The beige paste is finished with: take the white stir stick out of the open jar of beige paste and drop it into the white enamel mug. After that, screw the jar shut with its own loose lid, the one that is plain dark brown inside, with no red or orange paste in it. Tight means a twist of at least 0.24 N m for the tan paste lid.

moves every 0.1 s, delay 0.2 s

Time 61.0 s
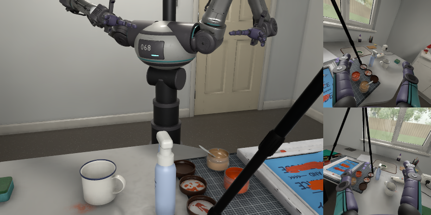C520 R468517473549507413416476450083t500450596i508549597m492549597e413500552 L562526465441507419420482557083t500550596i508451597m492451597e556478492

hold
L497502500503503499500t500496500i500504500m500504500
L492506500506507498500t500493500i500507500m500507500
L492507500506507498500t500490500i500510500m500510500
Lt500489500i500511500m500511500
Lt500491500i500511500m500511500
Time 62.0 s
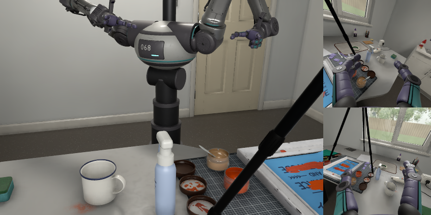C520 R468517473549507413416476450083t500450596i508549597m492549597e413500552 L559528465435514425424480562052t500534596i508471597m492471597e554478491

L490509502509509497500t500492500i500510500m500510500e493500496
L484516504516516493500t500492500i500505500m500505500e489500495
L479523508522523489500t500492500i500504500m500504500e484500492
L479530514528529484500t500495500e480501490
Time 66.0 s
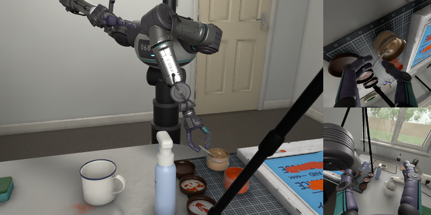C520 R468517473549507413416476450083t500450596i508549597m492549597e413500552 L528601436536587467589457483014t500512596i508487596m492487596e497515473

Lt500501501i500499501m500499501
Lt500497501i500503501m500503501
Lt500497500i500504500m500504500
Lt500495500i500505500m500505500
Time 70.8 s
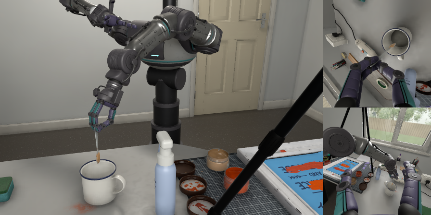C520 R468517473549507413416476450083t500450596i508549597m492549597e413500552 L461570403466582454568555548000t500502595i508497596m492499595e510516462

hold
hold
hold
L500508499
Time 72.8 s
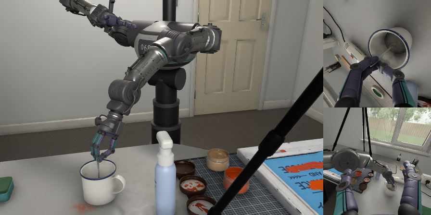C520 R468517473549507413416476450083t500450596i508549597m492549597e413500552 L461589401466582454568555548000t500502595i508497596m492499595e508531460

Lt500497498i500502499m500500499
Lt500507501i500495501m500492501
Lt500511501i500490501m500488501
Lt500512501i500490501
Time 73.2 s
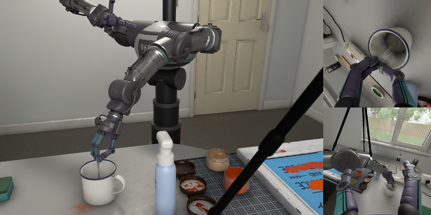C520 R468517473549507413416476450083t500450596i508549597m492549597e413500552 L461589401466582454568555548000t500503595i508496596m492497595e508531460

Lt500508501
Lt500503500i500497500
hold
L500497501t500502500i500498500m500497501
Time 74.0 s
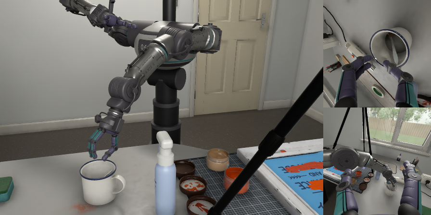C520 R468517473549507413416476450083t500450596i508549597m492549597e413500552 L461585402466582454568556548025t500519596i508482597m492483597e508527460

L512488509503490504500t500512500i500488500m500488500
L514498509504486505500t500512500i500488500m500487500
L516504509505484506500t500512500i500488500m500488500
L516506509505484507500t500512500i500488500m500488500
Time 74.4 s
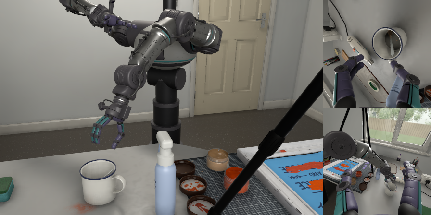C520 R468517473549507413416476450083t500450596i508549597m492549597e413500552 L466580405467582452557557559052t500532596i508469597m492469597e509515463

L516507510505484507500t500511500i500488500m500488500
L516507510505484507500t500508500
L516507509505484507500
L516507509504483507500t500502500i500498500
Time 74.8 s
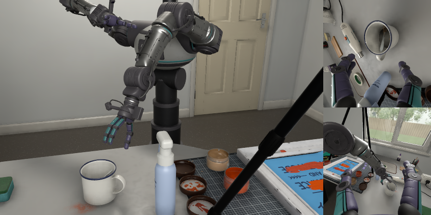C520 R468517473549507413416476450083t500450596i508549597m492549597e413500552 L473583409470582451535557575080t500546596i508454597m492454597e509511465

L516507509504483507500
L516507509505484507500
L516507509505484507500
L516507509505484506500
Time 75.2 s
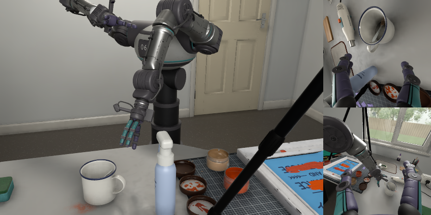C520 R468517473549507413416476450083t500450596i508549597m492549597e413500552 L480586413474583450509554584083t500548596i508452597m492453597e509509466

L516507510505484506500
L516507510505484507500
L516506509504484507500
L516506509504484507500
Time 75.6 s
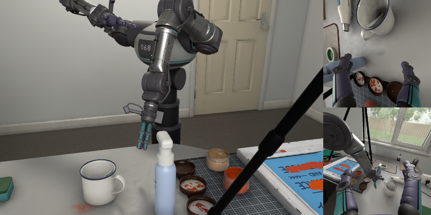C520 R468517473549507413416476450083t500450596i508549597m492549597e413500552 L487589417478584451484547587083t500548596i508452597m492453597e510507466

L516507509505483507500
L516507509505483507500
L515507509505484507500
L515507509505484507500
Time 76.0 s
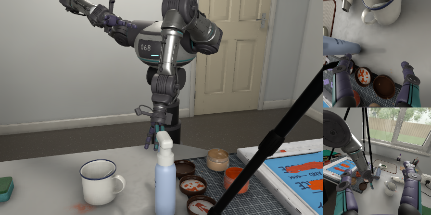C520 R468517473549507413416476450083t500450596i508549597m492549597e413500552 L494592421481585451458538582083t500548596i508452597m492453597e513506465

L516507509505484507500e507500496
L516507509505484507500e509500495
L516507510505484506500
L516507510505484506500
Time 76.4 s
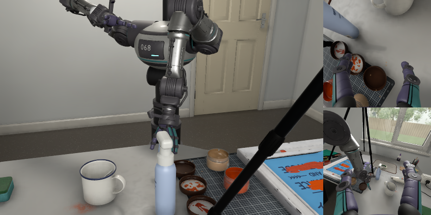C520 R468517473549507413416476450083t500450596i508549597m492549597e413500552 L500595424483587453436526572083t500548596i508452597m492453597e517506462

L516507509504484507500
L516507509505484507500
L516507509505484507500
L516506509504484507500
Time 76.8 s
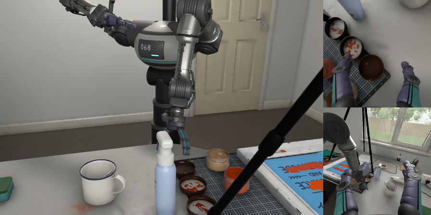C520 R468517473549507413416476450083t500450596i508549597m492549597e413500552 L507599428485589456418514556083t500548596i508452597m492453597e523507459

L515506509504484506500
L514506508504486506500
L510504505503490504500
L506503503502494502500
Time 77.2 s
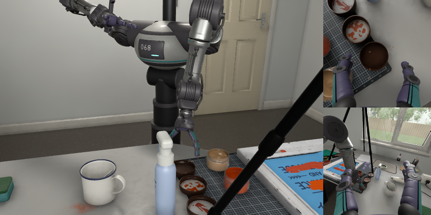C520 R468517473549507413416476450083t500450596i508549597m492549597e413500552 L514601432487590458407503536083t500548596i508452597m492453597e532509456

L503501501501497501500
L501500501
hold
hold
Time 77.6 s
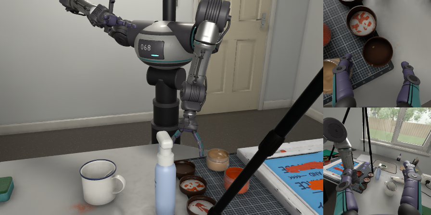C520 R468517473549507413416476450083t500450596i508549597m492549597e413500552 L516602433487591460405500531083t500548596i508452597m492453597e534509456

hold
hold
hold
L499507496
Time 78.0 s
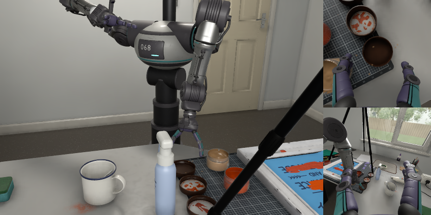C520 R468517473549507413416476450083t500450596i508549597m492549597e413500552 L516602433487591460405500531083t500548596i508452597m492453597e534509456

L497514493
L496519491
L496520490t500498500i500501500m500501500
L498515493
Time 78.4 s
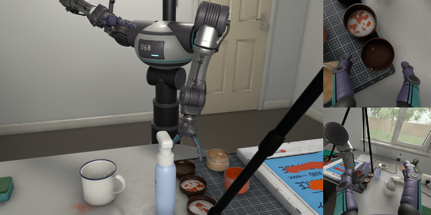C520 R468517473549507413416476450083t500450596i508549597m492549597e413500552 L514607430487591460405500531083t500548596i508452597m492453597e532515454

L499509496t500493502i500505502m500505502
L499504498t500499500i500500499m500501500
Lt500499500i500501500
Lt500492501i500506501m500506501
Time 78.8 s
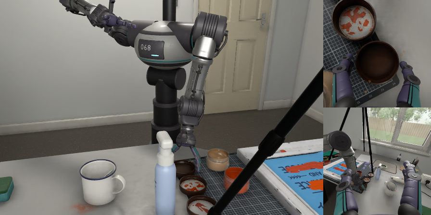C520 R468517473549507413416476450083t500450596i508549597m492549597e413500552 L514612428487591460405500531077t500544597i508455598m492456598e532519453

Lt500501499i500500499m500499499
Lt500499499i500502499m500502499
Lt500498499i500504499m500504499
Lt500492499i500508499m500508499
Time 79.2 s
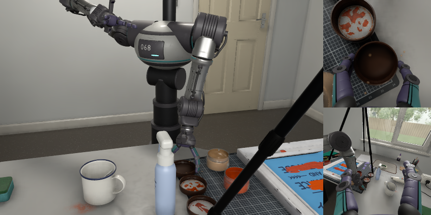C520 R468517473549507413416476450083t500450596i508549597m492549597e413500552 L514612428487591460405500531074t500542597i508457597m492457597e531519453

Lt500494500i500501500m500501500
Lt500493501i500505501m500506501
Lt500485502i500512502m500513502
Lt500480500i500518501m500519501
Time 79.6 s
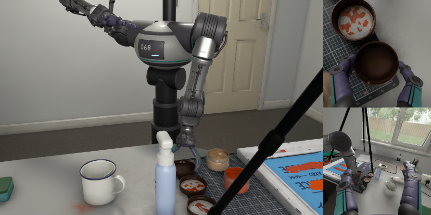C520 R468517473549507413416476450083t500450596i508549597m492549597e413500552 L514612428487591460405500531068t500539596i508459597m492459597e531519453

Li500516501m500517501
Lt500478499i500517500m500518500
hold
hold
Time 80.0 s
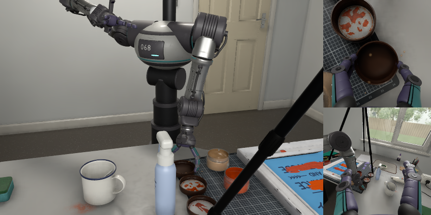C520 R468517473549507413416476450083t500450596i508549597m492549597e413500552 L514612428487591460405500531066t500538597i508462597m492461597e531519453

hold
hold
hold
R502503499499500498500t500501500i500499500m500499500 L500496501
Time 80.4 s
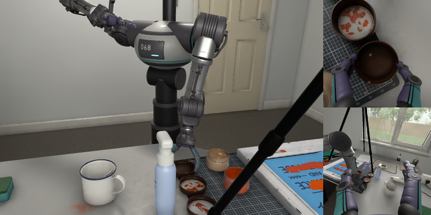C520 R468517473549507413416476450083t500450596i508549597m492549597e413500552 L514612428487591460405500531066t500539597i508462597m492462597e532519453

R505508498499501494500 L500491502501501500500
R508515496498501490500 L499482505
R511521494497501486500 L497474508502501501500
R513524493497502483500 L495470510505501501500
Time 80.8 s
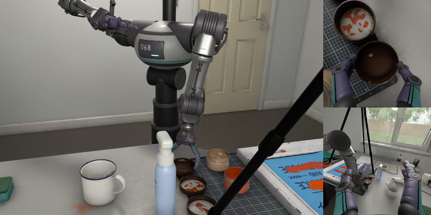C520 R470520472549502413414482452083t500451596i508548597m492548597e412503547 L513608429486591460405500532066t500539597i508462597m492462597e532515454

R514525492497502482500 L493470511509502501500
R514525492497502482500 L492472509513504502500
R514525493497502482500 L491475508516505503500
R514525493496502483500 L491476507517505503500
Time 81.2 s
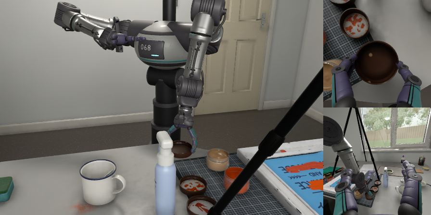C520 R475530468545485412411502454083t500451596i508548597m492548597e411518532 L511596433483595472406494535066t500539597i508462597m492462597e530503460

R514526492496502483500 L491476507517504503500
R514526492497502482500 L490476507517504503500
R514526492497502482500 L490476507517505504500
R514525492497502482500 L491476507516505503500
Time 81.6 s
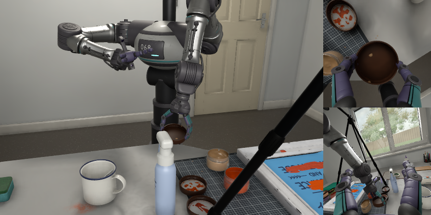C520 R481541465536470412413523456083t500451596i508548597m492548597e416537521 L507586437478598498409481538066t500539597i508462597m492462597e527496465

R515525492497502483500 L491476507517505503500
R515525492496502483500 L491476507517505503500
R515526492496502482500 L491477507517505503500
R514526493497502482500 L491477508517505503500
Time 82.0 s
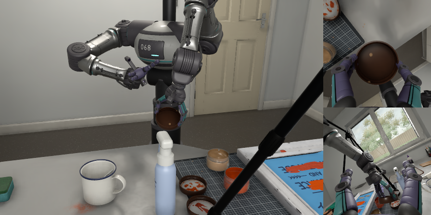C520 R487552461524457413420543457083t500451596i508548597m492548597e427554515 L503575440475594523413468538066t500539597i508462597m492462597e527495466

R514525493497502483500 L490477508517505503500
R514524492497502484500 L491478507516505503500
R513522492497502484500 L492480506515504503500
R510517495498501488500 L494484505511503503500
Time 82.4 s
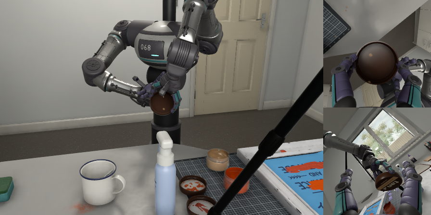C520 R493563458509448415433560456083t500451596i508548597m492548597e440566514 L499565444474584547418455535065t500539597i508462597m492462597e527496465

R506511497499501493500 L496489504507502502500
R503505499500500496500 L498495502504502501500
hold
R500500500500500500500 L500500500500500500500
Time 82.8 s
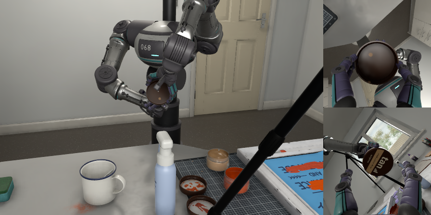C520 R496568456501446416440567456083t500451596i508548597m492548597e448571514 L497560445474577558420449532065t500539597i508462597m492462597e527498464

hold
hold
hold
hold
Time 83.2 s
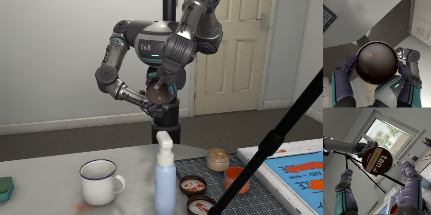C520 R496568456501446416440567456083t500451596i508548597m492548597e448571514 L497561445474577558420449532065t500539597i508462597m492462597e527498464

R500496494
R501492488499499501500
R501490484
R501490484t500502500i500499500m500499500
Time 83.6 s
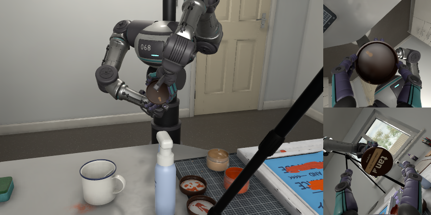C520 R496566454502445416440566455083t500451596i508548597m492548597e449569513 L497561445474577558420449532065t500539597i508462597m492462597e527498464

R501492488t500503501i500498501m500498501
R500495493t500512503i500491502m500491502
R500497497t500501500i500498500m500498500
Rt500508502i500494502m500494502
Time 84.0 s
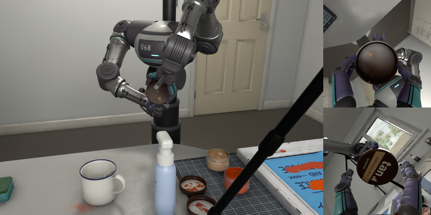C520 R496563449503445416440566455079t500455597i508545598m492545598e450567511 L497561445474577558420449532065t500539597i508462597m492462597e527498464

Rt500517501i500487502m500487502
R500500500t500520501i500485502m500485502
Rt500523499i500483501m500483501
Rt500524499i500483501m500482501
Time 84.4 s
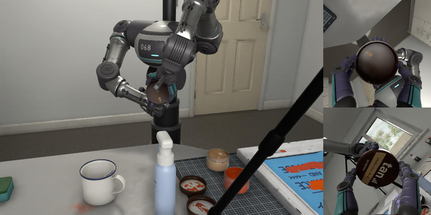C520 R496563448503445416440566455067t500461598i508539599m492540599e450567510 L497561445474577558420449532065t500539597i508462597m492462597e527498464

Rt500526498i500483500m500481500
Rt500526497i500482499
hold
Ri500483500m500481500
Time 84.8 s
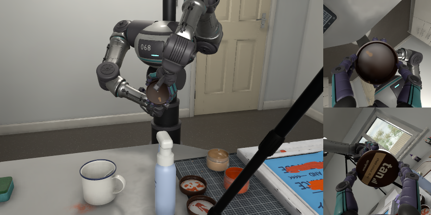C520 R496563448503445416440566455066t500462598i508538599m492539599e450567510 L497561445474577558420449532065t500539597i508462597m492462597e527498464

hold
hold
hold
Lt500488501i500509501m500510501
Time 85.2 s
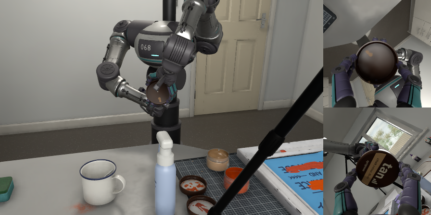C520 R496563448503445416440566455065t500462597i508538598m492539598e450567510 L497561445474577558420449532065t500539597i508462597m492462597e527498464

Lt500499500i500501500m500501500
Lt500501500i500499500m500499500
hold
Lt500501500i500499500m500499500
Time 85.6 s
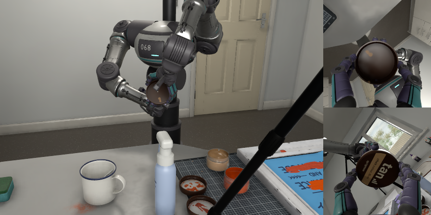C520 R496563448503445416440566455065t500462597i508538598m492539598e450567510 L497561445474577558420449532068t500540597i508460597m492460597e527498464

Lt500501500
Lt500504500i500496500m500496500
Lt500507500i500492500m500493500
Li500494500m500494500
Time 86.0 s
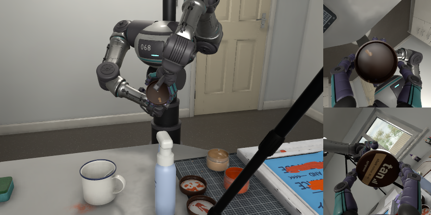C520 R496563448503445416440566455065t500462597i508538598m492539598e451567510 L497561445474577558420449532072t500542596i508459597m492458597e527498464

Lm500497500
hold
hold
R500501503 L501497499
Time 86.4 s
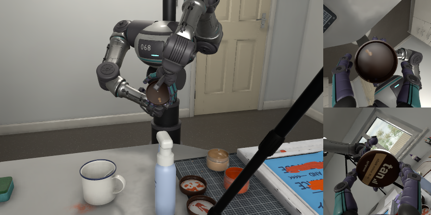C520 R496563448503445416440566455065t500462597i508538598m492540598e451567510 L497561445474577558420449532083t500548596i508452597m492453597e527498464

R500504507500500501500 L503492495
R499507512501500502500 L506489491498499499500t500499500i500501500m500501500
R498509515503501504500 L509489489495497498500t500492502i500506502m500506502
R497508514506503507500 L510495492492495498500t500499500i500501500m500501500
